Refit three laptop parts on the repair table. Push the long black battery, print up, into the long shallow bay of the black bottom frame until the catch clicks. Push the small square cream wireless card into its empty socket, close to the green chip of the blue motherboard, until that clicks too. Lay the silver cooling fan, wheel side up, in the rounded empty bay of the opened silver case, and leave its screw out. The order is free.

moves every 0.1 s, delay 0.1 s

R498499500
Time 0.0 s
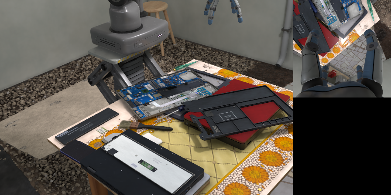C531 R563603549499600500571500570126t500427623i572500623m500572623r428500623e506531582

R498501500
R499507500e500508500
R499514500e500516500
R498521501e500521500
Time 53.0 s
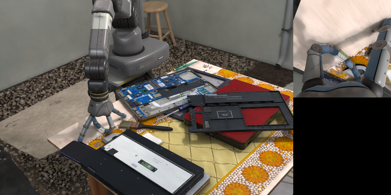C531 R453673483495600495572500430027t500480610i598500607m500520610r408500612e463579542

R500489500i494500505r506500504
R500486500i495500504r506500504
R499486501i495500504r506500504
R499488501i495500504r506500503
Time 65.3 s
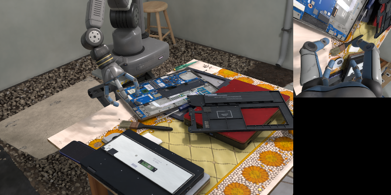C531 R474652496546583467513457411072t500453623i538500623m500538623r463500623e462557564

R487502450488508481500t500512500i495500500m500495500r505500500
R487503455490507482500t500512500i495500500m500495500r504500500
R488504462491505485500i499500500m500499500r501500500
R490504473493504488500t500507498i484500496m500484496r515500496
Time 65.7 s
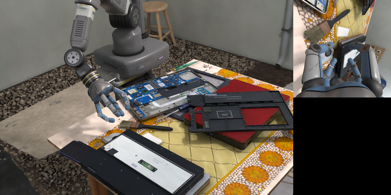C531 R469653474561562450490443418050t500467623i530500623m500530623r471500623e453570551

R493503483495503492500t500502500i499500500m500498500r501500500
R497502491497502496500t500509498i488500496m500488496r511500496
Rt500501501i506500501m500506501r494500502
Rt500500501
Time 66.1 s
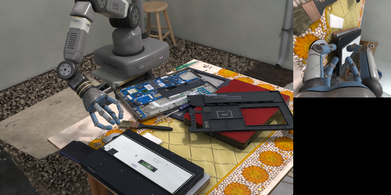C531 R467654467564552444481440423033t500474622i521500621m500521621r479500621e449579546

Ri507500502m500507502
hold
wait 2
R500498501
hold
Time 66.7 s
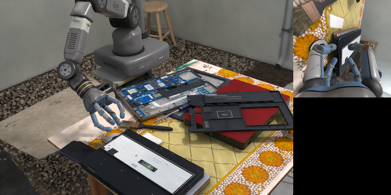C531 R467654467564552444481440423042t500472623i528500623m500528623r472500623e449579546

R500499501
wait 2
R500508500
R499517500
R499517500
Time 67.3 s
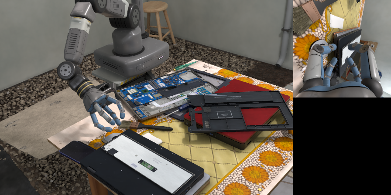C531 R467656467564552444481440423042t500472623i528500623m500528623r472500623e449580545

R499514500
R500511500
R500509501
R500509501
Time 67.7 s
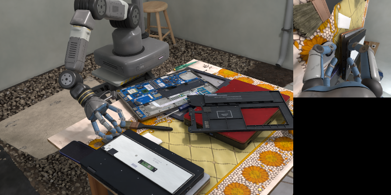C531 R467663467564552444481440423042t500472623i528500623m500528623r472500623e448585543

R500508501
R500504501
hold
Rr496500500
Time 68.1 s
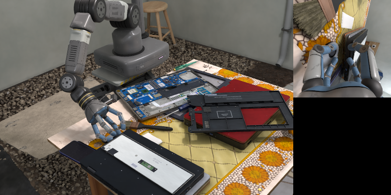C531 R466665467564552443481439423041t500473623i528500623m500528623r475500623e448587542

R501503501t500498500
Rr495500501
R500504501r494500501
R500505502502499500500t500497501r493500502
R498505503504499502500r492500502
R496504506505500504500r491500502
R494504508507500507500t500495502r490500502
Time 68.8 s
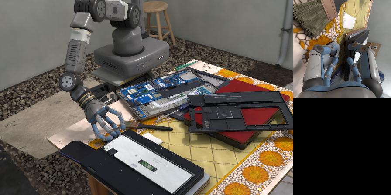C531 R466665467563555445484441421040t500474622i528500623m500528623r476500622e448586542

R492504510509499509500t500494502r489500502
R490504510510499510500t500493502
R490504510510499510500t500492502r489500502
R490504511510499511500t500491503r488500503
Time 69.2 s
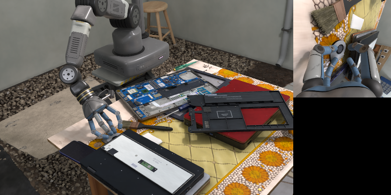C531 R462666471555569454492449415038t500476622i528500623m500528623r475500622e449582544

R490503511510499511500t500495501r487500503
R491502510510499511500t500499500r491500502
R491502510510499511500t500499500r497500501
R491502509509499510500t500500501r498500501
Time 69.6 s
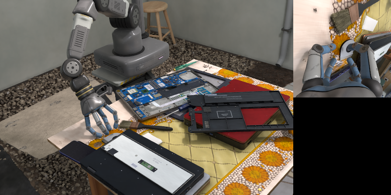C531 R458667475543583465501461408043t500471623i528500623m500528623r469500623e451578546

R492501508507499509500t500501500
R494500506505499507500r498500501
R496500504504500504500
R498500502502500502500r499500500
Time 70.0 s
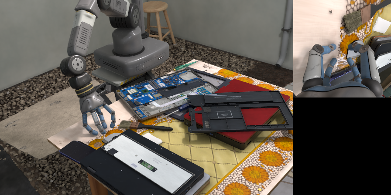C531 R455668478533591474507470405042t500472623i528500623m500528623r470500624e453577546

hold
hold
R500493501r499500500
R500485501
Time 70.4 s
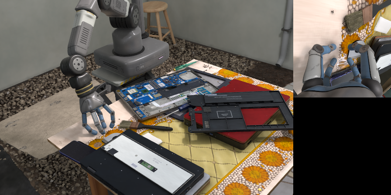C531 R454668479532591475507471404042t500472623i528500623m500528623r470500623e453577546

R500478501r501500500
R500476501r502500500
R500478500
R500482500
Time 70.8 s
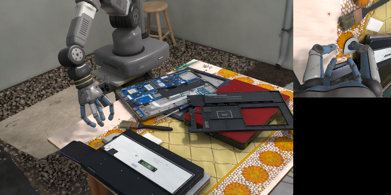C531 R454659479532591475507471404042t500472623i528500623m500528623r471500623e454573548

R500489500
hold
hold
hold
R507503493499502498500t500505500i496500500m500495500r506500500
